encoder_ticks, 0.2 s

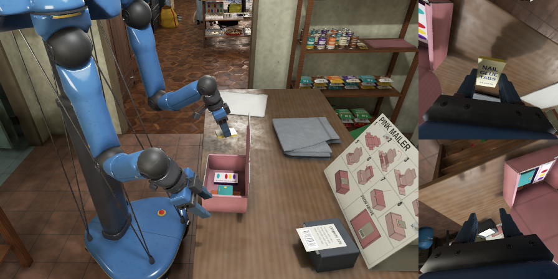R joints 33 6 119 31 -105 -24, 488 -351 946, 49 28 -83, -14 96 24, 50. L joints -25 4 120 -17 -111 43, 461 105 912, 29 16 -94, -44 90 1, 49. Torso joints 673. Base. Camera 648 -916 1571, -20 80 -56, 97 23 -2
2429,2116,3398,2405,854,1770,50,1766,2092,3410,1860,789,2539,49,673,0,0,2048

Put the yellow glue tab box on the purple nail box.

2429,2116,3398,2406,855,1770,50,1687,2149,3334,1862,809,2554,47,673,0,0,2048
